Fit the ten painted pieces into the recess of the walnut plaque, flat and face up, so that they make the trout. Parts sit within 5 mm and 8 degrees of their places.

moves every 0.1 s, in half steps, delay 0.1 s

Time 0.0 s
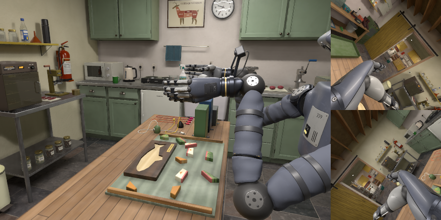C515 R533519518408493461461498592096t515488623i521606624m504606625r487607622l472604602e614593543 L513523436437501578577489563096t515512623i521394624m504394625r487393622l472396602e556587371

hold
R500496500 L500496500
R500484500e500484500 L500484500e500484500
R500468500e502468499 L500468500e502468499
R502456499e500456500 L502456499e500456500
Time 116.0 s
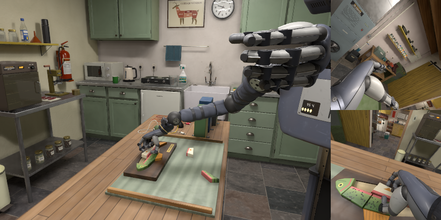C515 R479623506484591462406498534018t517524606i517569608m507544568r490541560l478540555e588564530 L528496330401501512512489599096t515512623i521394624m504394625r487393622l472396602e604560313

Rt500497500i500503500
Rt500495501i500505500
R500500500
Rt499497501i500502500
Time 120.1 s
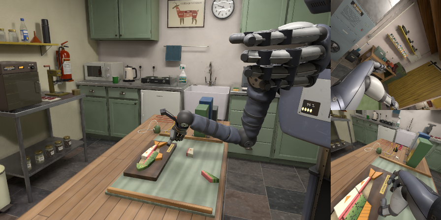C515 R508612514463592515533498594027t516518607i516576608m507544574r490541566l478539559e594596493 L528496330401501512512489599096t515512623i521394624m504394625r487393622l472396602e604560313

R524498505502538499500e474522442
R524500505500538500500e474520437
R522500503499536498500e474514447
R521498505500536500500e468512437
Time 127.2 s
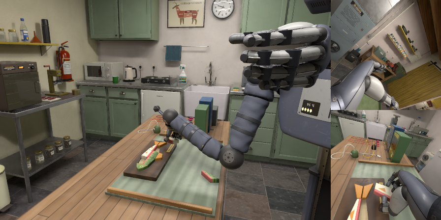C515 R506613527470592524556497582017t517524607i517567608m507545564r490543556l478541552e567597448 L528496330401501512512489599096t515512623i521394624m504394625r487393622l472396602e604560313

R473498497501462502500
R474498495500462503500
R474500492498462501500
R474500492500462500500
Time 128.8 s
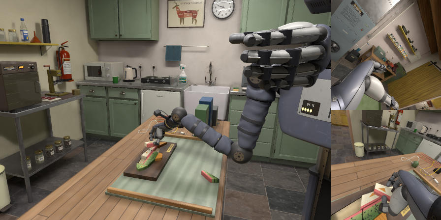C515 R484613511466592481447497585017t517524607i517567608m507545564r490542556l478541551e582601470 L528496330401501512512489599096t515512623i521394624m504394625r487393622l472396602e604560313

R479498471500462500500e509494546
R477498469498462501500e516488565
R480500470498462501500e513486565
R481500467500462500500e501488549
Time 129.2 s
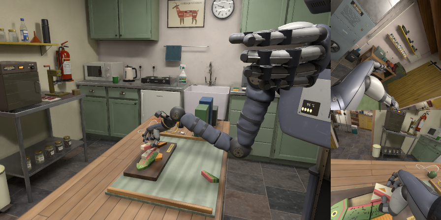C515 R479613504473592472425497566017t517524607i517567608m507545564r490542556l478541551e584599482 L528496330401501512512489599096t515512623i521394624m504394625r487393622l472396602e604560313

R479500465500462500500
R479500465498462501500
R478502464498464501500
R483500473500472500500
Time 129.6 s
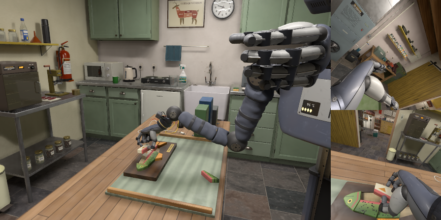C515 R475614496482592465409498542017t517524607i517567608m507545564r490542556l478541551e581596490 L528496330401501512512489599096t515512623i521394624m504394625r487393622l472396602e604560313

R493498488500486500500
hold
Rt498503498i501494497m500500499r499501500l500501499
hold
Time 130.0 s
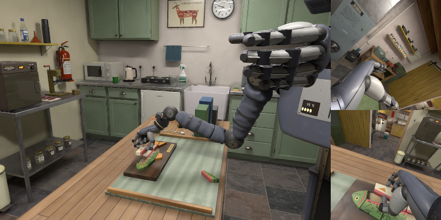C515 R474613494484592464407498536017t517524607i517567608m507545564r490543556l478542551e580596491 L528496330401501512512489599096t515512623i521394624m504394625r487393622l472396602e604560313

R495502494500494500500
R489506481500480500500
R486514478500476500500
R491522484500484500500
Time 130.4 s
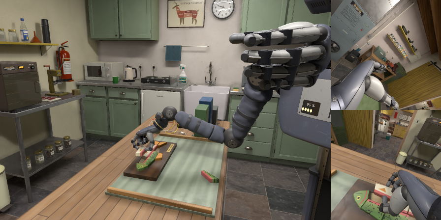C515 R473615491488592463403498525017t515524607i517567608m507545563r489543556l478542551e578594493 L528496330401501512512489599096t515512623i521394624m504394625r487393622l472396602e604560313

R497520492
R500512497500498500500
R502506499
hold
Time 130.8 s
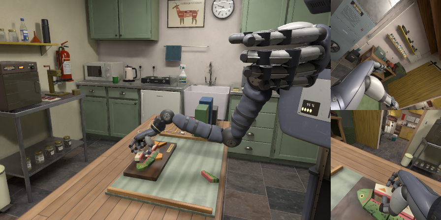C515 R472618490489592462402498522017t515524607i517567608m507545563r489543556l478542551e578594493 L528496330401501512512489599096t515512623i521394624m504394625r487393622l472396602e604560313

R500500500
hold
hold
R502502499500502503500
R502506499500506503500
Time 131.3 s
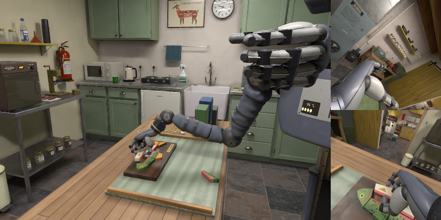C515 R472618490488592462403497523017t515524607i517567608m507545563r489543556l478542551e578595493 L528496330401501512512489599096t515512623i521394624m504394625r487393622l472396602e604560313

R503512500
R502514499
R508514497
R513508498
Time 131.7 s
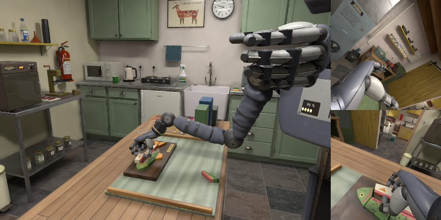C515 R473622490487592463403497525017t515524607i517567608m507545563r489543556l478542551e580596491 L528496330401501512512489599096t515512623i521394624m504394625r487393622l472396602e604560313

R512504499
R509502498
R504504499
R502508499
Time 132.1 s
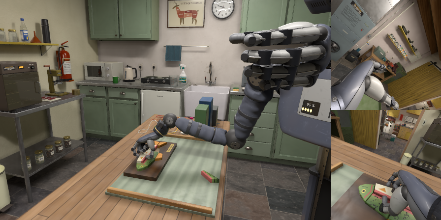C515 R475622490487592463403496525017t515524607i517567608m507545563r489543556l478542551e582596491 L528496330401501512512489599096t515512623i521394624m504394625r487393622l472396602e604560313

R502508499
R500506500
hold
hold
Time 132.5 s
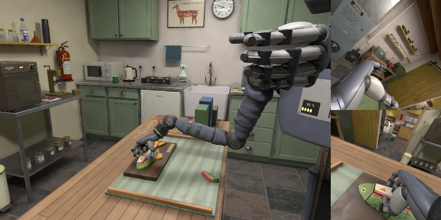C515 R475623490487592463403497525017t515525607i517568608m507545563r489543556l478542551e582596491 L528496330401501512512489599096t515512623i521394624m504394625r487393622l472396602e604560313

hold
Rt500502499i501495498
Rt500501500i500498500
Rt500499500i500501500
Rt500497500i500502500
Rt499496501i499504500
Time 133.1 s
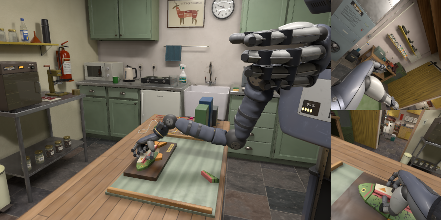C515 R475623490487592463403497525017t516524607i517568608m507545563r489543556l478542551e582596491 L528496330401501512512489599096t515512623i521394624m504394625r487393622l472396602e604560313

Rt499496501
hold
Rt499496500
R502500499
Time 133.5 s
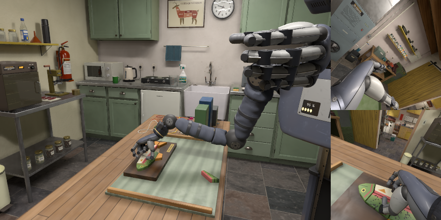C515 R475623490487592463403497525022t515522607i517572609m507545563r489543556l478542551e582596491 L528496330401501512512489599096t515512623i521394624m504394625r487393622l472396602e604560313

R502490499t499497500
R500478500t499498500
R501464502t501501500i500501499m500499504r500499502l500499501
R500458500t502502500m500498507r500498506l501497503
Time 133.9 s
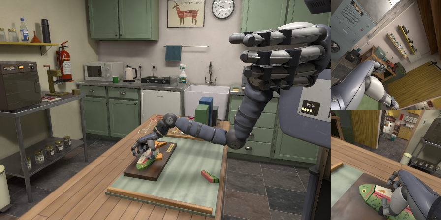C515 R475619490487592463403497525024t514519607i517572608m507545564r489543556l478542551e581596492 L528496330401501512512489599096t515512623i521394624m504394625r487393622l472396602e604560313

R500468500m500498508r500499504l501498506
R498482501m500500506r500498506l501499503
Rt500501500m500501504r500499505l500500502
Rt500501500r501498503l500500502
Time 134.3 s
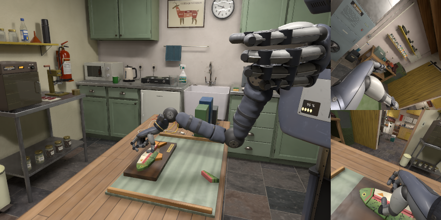C515 R475614490487592463403497525022t516521607i517573608m507543572r490540564l478540555e580595493 L528496330401501512512489599096t515512623i521394624m504394625r487393622l472396602e604560313

Rm500500502r500500502
hold
R502498499l500500502
R508492497500498500500r500500501
R517484493500494500500
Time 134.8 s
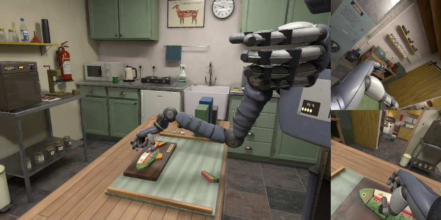C515 R475614489487592463403497524022t516521607i517573608m507543574r490540566l478540558e581595493 L528496330401501512512489599096t515512623i521394624m504394625r487393622l472396602e604560313

R541484485500488500500l501500501
R564490475500482500500
R582496467500474500500
R593498461500470500500
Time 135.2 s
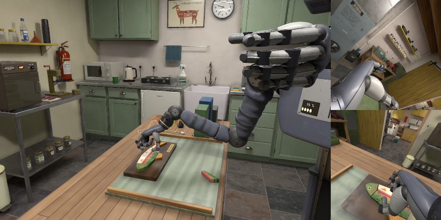C515 R488611484492592462401496511022t516521607i517573608m507543574r490540566l479540559e591595495 L528496330401501512512489599096t515512623i521394624m504394625r487393622l472396602e604560313

R598500460500470500500l500499500
R598500460500470500500
R598500460499470498500
R596500462499470498500e582468524
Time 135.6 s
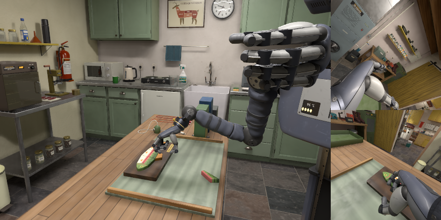C515 R507611477500592461400496491022t516521607i517573608m507543574r490540566l479539559e609593497 L528496330401501512512489599096t515512623i521394624m504394625r487393622l472396602e604560313

R596502462500468500500e585450544
R598504460500468500500e583440548
R597514463499468498500e576432549
R592526467499468498500e567440530
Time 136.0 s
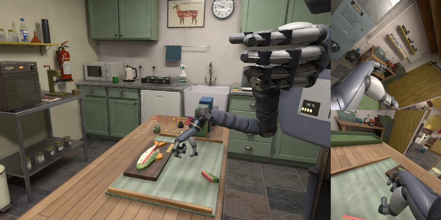C515 R532613468510592463406496466022t516521607i517573608m507543574r490540566l478539559e627580507 L528496330401501512512489599096t515512623i521394624m504394625r487393622l472396602e604560313

R580534471499472498500
R567538473499480498500
R546534478500488500500
R525528484500494500500
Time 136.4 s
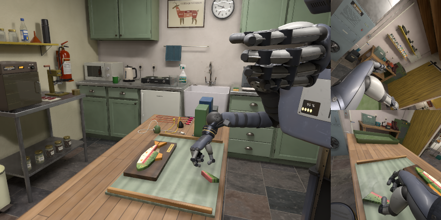C515 R547620463516592465413497451022t516521607i517573608m507543574r490540566l478539559e637574506 L528496330401501512512489599096t515512623i521394624m504394625r487393622l472396602e604560313

R508518491
R502508499
hold
R500500500
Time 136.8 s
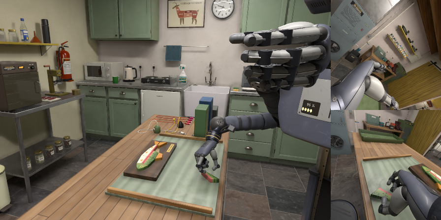C515 R548623462516592465413497450022t516521607i517573608m507543574r490540566l478539559e638574505 L528496330401501512512489599096t515512623i521394624m504394625r487393622l472396602e604560313

hold
R500500500
R500502500
R500510500
R502518499
R500520497
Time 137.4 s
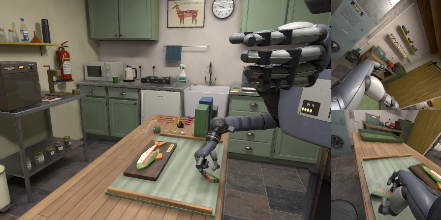C515 R549624462517592465413497450022t516521607i517573608m507543574r490540566l478539559e638575504 L528496330401501512512489599096t515512623i521394624m504394625r487393622l472396602e604560313

R499518498500498500500
R500514500
R501508502
R501504502
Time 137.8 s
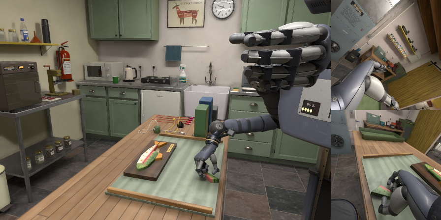C515 R549628461517592465414497450022t516521607i517573608m507543574r490540566l478539559e638575504 L528496330401501512512489599096t515512623i521394624m504394625r487393622l472396602e604560313

hold
hold
Rt501504500i501496500
Rt501505500i501495500
Ri501495500
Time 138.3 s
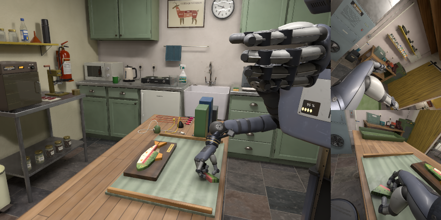C515 R549628462517592465414497450019t517523607i517571608m507543574r490540566l478539559e638575504 L528496330401501512512489599096t515512623i521394624m504394625r487393622l472396602e604560313

Ri500495500
Rt500501500i500495500
Rt500501500i500495500
Rt500503500i500495500
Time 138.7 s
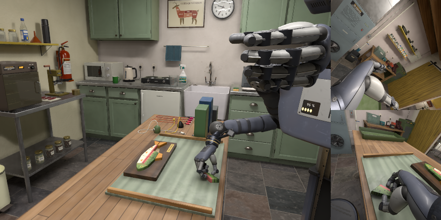C515 R549628462517592465414497450012t517527607i518564608m507543574r490540566l478539559e638575504 L528496330401501512512489599096t515512623i521394624m504394625r487393622l472396602e604560313

Rt500504500i500495500
Rt500500499i500499499
Rt501503498i501497498m500500498r500500498l500501499
R500500500m500500497r500500497l501500497
R500492500t501504498i501496498m500500497l501501497
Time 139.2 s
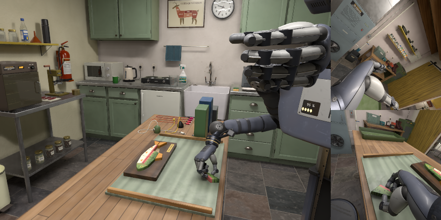C515 R549628462517592465414497450010t518528607i518563608m507543573r490540565l478539559e638575504 L528496330401501512512489599096t515512623i521394624m504394625r487393622l472396602e604560313

R500484500t500504498i501494498m500500497r500500497
R500476500t499502499i500495498m500500497r500500497l500500498
R498468501t499501499i500496498m500500497l500500498
R492458509498504501500m500500497r500501498l500501498
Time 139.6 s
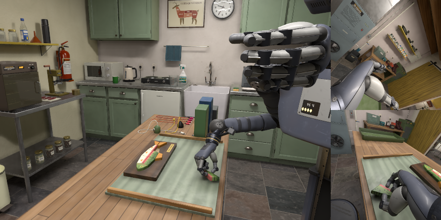C515 R549623462517592465414497450010t517529607i518563608m507544569r490540561l479540555e638574505 L528496330401501512512489599096t515512623i521394624m504394625r487393622l472396602e604560313

R478452521498508501500m500500499l500501499
R460458544500514500500e477504517
R442468563500522500500
R433482571499526498500
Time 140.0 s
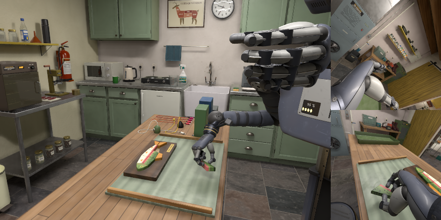C515 R542615469513592464410496457010t517528607i518563608m507544568r490541560l478541554e634574509 L528496330401501512512489599096t515512623i521394624m504394625r487393622l472396602e604560313

R430492574500526500500
R430498577500526500500
R431498575500526500500
R430500574501526502500
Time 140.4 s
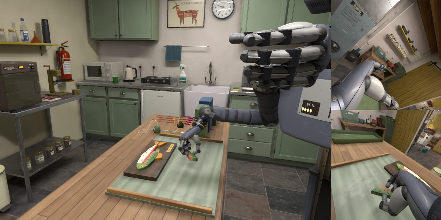C515 R526613485507592461403497476010t517528607i518563608m507544568r490541560l478541554e623577513 L528496330401501512512489599096t515512623i521394624m504394625r487393622l472396602e604560313

R430500574503526500500t500502498i501495498r500501499
R431500575502526499500t500503498m500501499
R431500575500526500500i501494498m500501498r500501498l500500499
R431500575501526502500t500504498m500500497r500501498l500501498
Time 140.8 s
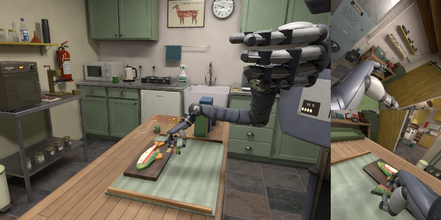C515 R510613501499592460400497495010t517529607i518563608m507544567r490542560l478541554e611578517 L528496330401501512512489599096t515512623i521394624m504394625r487393622l472396602e604560313

R432500573501526502500m500500497r500501497
R439506565500524500500i501494497l500501498
R450514554502520499500t500503498m500501498
R471522534503512500500
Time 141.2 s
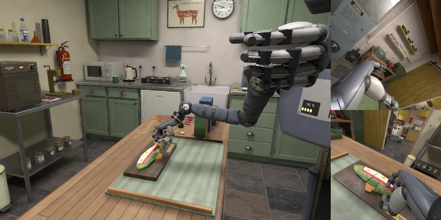C515 R495614516492592461401497513010t517529607i518563608m507544564r490543557l478542552e600578519 L528496330401501512512489599096t515512623i521394624m504394625r487393622l472396602e604560313

R488524514
R497518502501502502500
R500508500t500501499i501496498m500500501r500500501l501500501
Rm500499503r500499502l501499502
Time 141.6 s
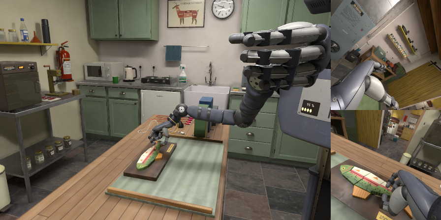C515 R492618519490592462402496517010t517529607i518563608m507545563r490543557l478542551e598580518 L528496330401501512512489599096t515512623i521394624m504394625r487393622l472396602e604560313

Rm500499504r500499503
Rl500499502
hold
hold
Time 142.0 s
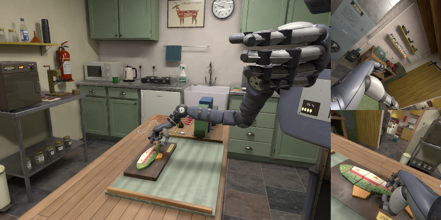C515 R492618519490592462402496517010t518529607i518563608m507544567r490542559l478541554e599580518 L528496330401501512512489599096t515512623i521394624m504394625r487393622l472396602e604560313

R502502499503500500500
R503506500503498500500
R501512502501498502500
R498514501
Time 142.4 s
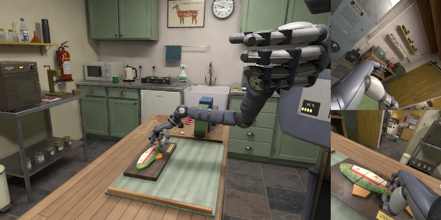C515 R492620519489592463401495516010t518529607i518563608m507544567r490542560l478541554e599580518 L528496330401501512512489599096t515512623i521394624m504394625r487393622l472396602e604560313

R494512502
R490508503
R490504503
R491502502
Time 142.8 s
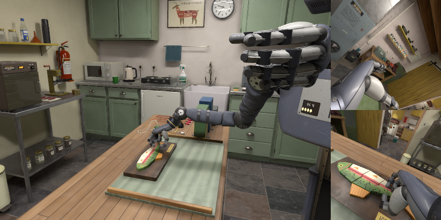C515 R491622520490592463401495516010t518529607i518563608m507544567r490542560l478541554e597580517 L528496330401501512512489599096t515512623i521394624m504394625r487393622l472396602e604560313

R496504501
R498506501
R498508501
R500508500
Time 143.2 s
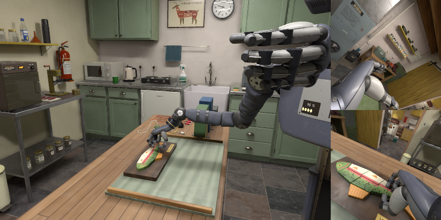C515 R490623520489592463401495516010t518528607i518563608m507544567r490542560l478541554e596581517 L528496330401501512512489599096t515512623i521394624m504394625r487393622l472396602e604560313

R500506500
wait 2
Rt499501499i500497499m500500501r500500501
Ri500499500r500500501
Rt500499500i500501500m500500499r500500499
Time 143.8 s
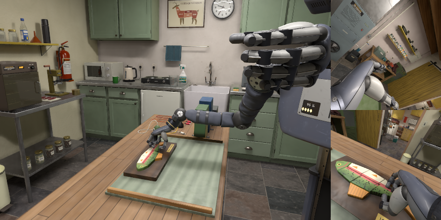C515 R490624520489592463401495516010t518528607i518563608m507544567r490542560l478541554e596581517 L528496330401501512512489599096t515512623i521394624m504394625r487393622l472396602e604560313

Rt500498500i500502500m500500499r500500499
Rt500496501i500504500
Rt500498500i500505500m500500503r500500502l500500502
R500500500m500499505
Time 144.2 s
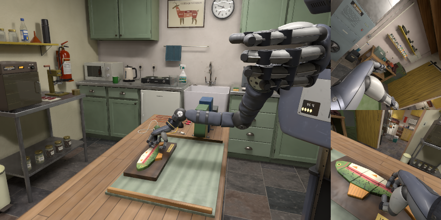C515 R490624520489592463401495516015t517525608i518566608m507544567r490542560l478540554e596581517 L528496330401501512512489599096t515512623i521394624m504394625r487393622l472396602e604560313

Rt500500499
R500498500m500500503r500500502l500500502
R500488500
R500476500i499500500m500500502r500500502
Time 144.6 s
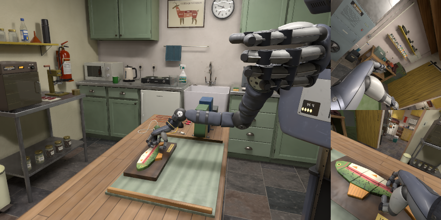C515 R490623520489592463401495516016t517525607i518568608m507543572r490541562l478540557e596581517 L528496330401501512512489599096t515512623i521394624m504394625r487393622l472396602e604560313

R500466500r500500502l500500501
R500460500
R500468500
R500484500m499500501r500499502l501499502
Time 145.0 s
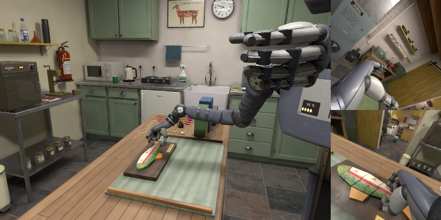C515 R490616520489592463401495516016t517525607i517568608m507543573r490541564l478540558e597579519 L528496330401501512512489599096t515512623i521394624m504394625r487393622l472396602e604560313

hold
R500498500l501499501
hold
hold
R502488496t499496500i499504500
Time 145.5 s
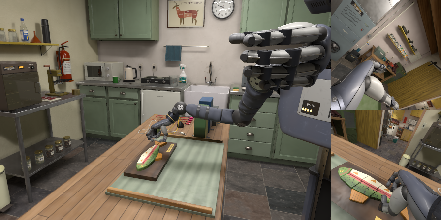C515 R490615520489592463401495516016t517525607i517568608m506543574r490540566l479539559e597578519 L528496330401501512512489599096t515512623i521394624m504394625r487393622l472396602e604560313

R506476488500498500500t498488503i498512503
R511470464500492500500t497485511i498519515
R519470439499486498500t499481516i499522516
R527480418496482498500t501480513i500516511
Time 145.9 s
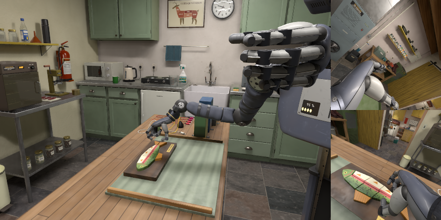C515 R492609513492592463401496511042t515509618i515589622m506543574r490540566l479539559e599578520 L528496330401501512512489599096t515512623i521394624m504394625r487393622l472396602e604560313

R532490405496480498500t503486507
R531496400496478498500t500492502i500505501
R531500400496478498500i500503500
R531500400494478499500t498499500
